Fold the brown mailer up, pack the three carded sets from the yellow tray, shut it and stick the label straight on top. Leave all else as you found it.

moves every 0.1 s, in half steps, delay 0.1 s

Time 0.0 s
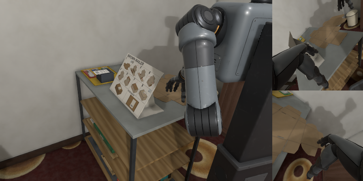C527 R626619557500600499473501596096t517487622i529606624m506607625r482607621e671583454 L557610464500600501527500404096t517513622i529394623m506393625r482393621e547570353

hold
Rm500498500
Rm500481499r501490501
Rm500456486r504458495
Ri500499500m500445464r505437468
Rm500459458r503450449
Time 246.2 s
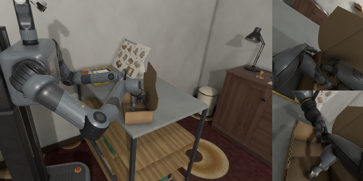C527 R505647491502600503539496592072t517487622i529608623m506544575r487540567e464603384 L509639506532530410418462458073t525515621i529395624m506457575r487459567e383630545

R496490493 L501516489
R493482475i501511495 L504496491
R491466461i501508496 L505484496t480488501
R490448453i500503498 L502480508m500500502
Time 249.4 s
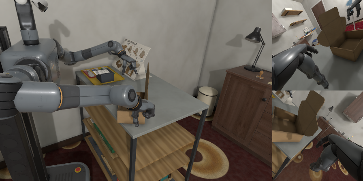C527 R510617413510599510572486568039t517508624i527584625m506544575r487540567e424547334 L492614552517595475417527548071t517513622i529395624m506456575r487459567e379601573

L502488514518514489500
L500496506
hold
hold
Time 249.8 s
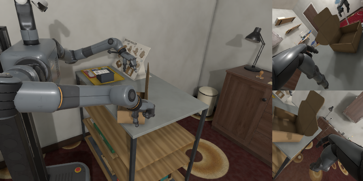C527 R510617413510599510572486568039t517508624i527584625m506544575r487540567e424547334 L492612554522596484423527558071t517513622i529395624m506456575r487459567e380600574

hold
hold
hold
L498498499
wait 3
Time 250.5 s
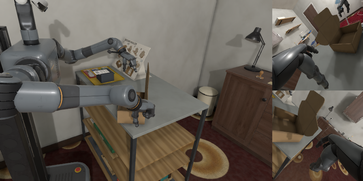C527 R510617413510599510572486568039t517508624i527584625m506544575r487540567e424547334 L492612554522596484423527557071t517513622i529395624m506456575r487459567e379600574

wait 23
Lm500500504
Li500499500m500496521
Lm500475541
Lm500451542
Lm500444525
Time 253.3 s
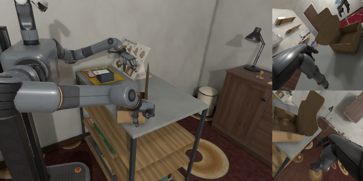C527 R510617413510599510572486568039t517508624i527584625m506544575r487540567e424547334 L492612554522596484423527557082t517513622i529395624m506433617r487459567e379600574

Lm500465507
Lm500481500
hold
L495500506501498502500t500498501i500503501m500504500
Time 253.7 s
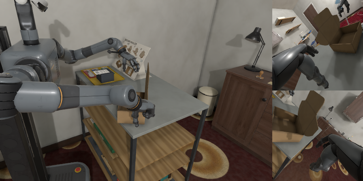C527 R510617413510599510572486568039t517508624i527584625m506544575r487540567e424547334 L492612554522596484423527557096t517513622i529395624m506394625r487459567e379600574

L471500529501484504500t500492502i499508501m500512500
L446502557500472506500t500490502i499511501m500512500
L433502569500466506500t500487501i499509499m500505500
L433502569500466508500m500504500
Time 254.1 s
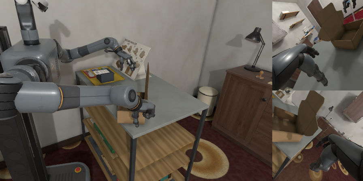C527 R510617413510599510572486568039t517508624i527584625m506544575r487540567e424547334 L482612565521597487413524542079t517502625i528408626m506406625r487459567e367598574

L435502569500466508500t500501500i501493499m500502500r500500499
L437502568500466508500t500506499i500500499
L437502570500464508500t500500499i500502500m500502500
L433502571500464508500t500499499
